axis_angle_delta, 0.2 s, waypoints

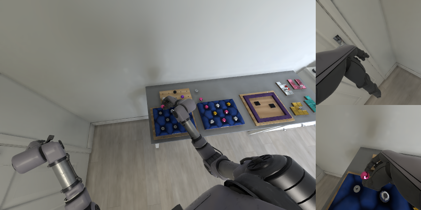R 496 -255 82, 18 51 -84, 89 -45 -7, 12, tips 15 27 124, 22 65 126, 5 44 65, -12 42 58, -28 40 52. L 574 428 168, 15 -3 -99, -71 -70 -9, 96, tips 15 12 123, 26 -105 124, 5 -106 125, -16 -106 122, -40 -102 103. Base. Camera 214 -33 802, 39 -23 -89, -52 -85 0

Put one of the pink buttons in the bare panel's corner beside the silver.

right position: -0.4 0.5 0.0; rotation: 0.61 0.37 0.70 0.3; gripper: 0.0; thumb: 0.1 0.5 -0.1; index: -0.1 -0.5 -0.1; middle: 0.0 0.0 0.1; ring: 0.0 0.0 0.1; little: 0.0 -0.1 0.1
left position: 0.0 0.0 0.0; thumb: 0.0 0.0 0.0
base: 0.0 0.0 0.0
